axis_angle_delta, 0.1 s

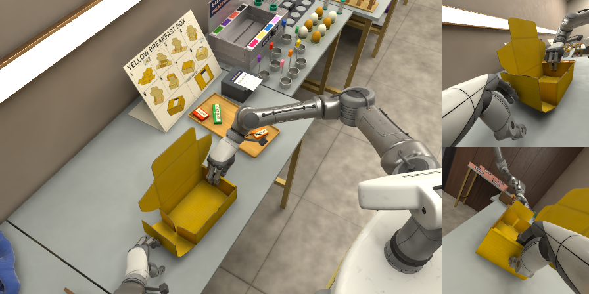R 609 -122 851, 0 27 -96, 0 96 27, 5, tips 18 44 132, 25 64 135, 7 65 135, -11 46 60. L 558 202 852, 3 -52 -85, -86 42 -29, 53, tips 13 -15 134, 25 -84 135, 7 -86 135, -11 -43 72. Base. Camera 108 433 1969, 41 -47 -78, -75 -66 0

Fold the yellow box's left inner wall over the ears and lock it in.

right position: -0.2 0.0 -0.9; rotation: -0.51 0.86 0.01 1.0; gripper: 0.0; thumb: 0.0 0.9 -0.3; index: -0.2 -0.9 -0.3; middle: -0.1 -0.9 -0.4; ring: 0.0 0.0 0.1
left position: 0.6 -0.9 0.8; rotation: -0.20 -0.50 -0.84 9.9; gripper: 5.5; thumb: 0.0 0.0 0.0; index: 0.2 -0.4 0.0; middle: 0.0 0.0 0.0; ring: -0.1 0.0 0.0
base: 0.0 0.0 0.0
